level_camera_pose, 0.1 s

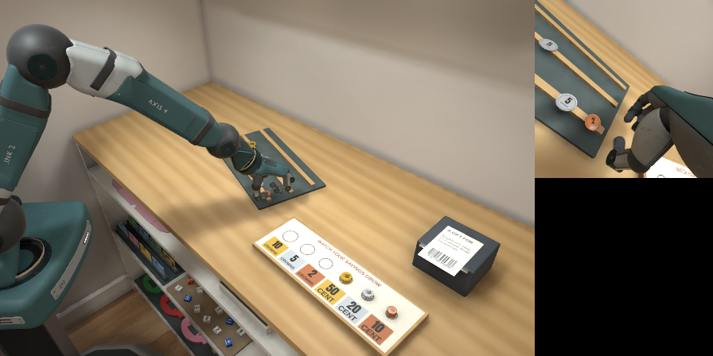R -22 657 800, 0 100 0, 92 0 39, 16, tips 17 25 106, 17 69 108, 6 44 74. Camera 694, -3 60 80, 100 6 0
R495664450500600500592500539016t500500500i500500500m500500500

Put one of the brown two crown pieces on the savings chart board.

R491666457500600500590500544016
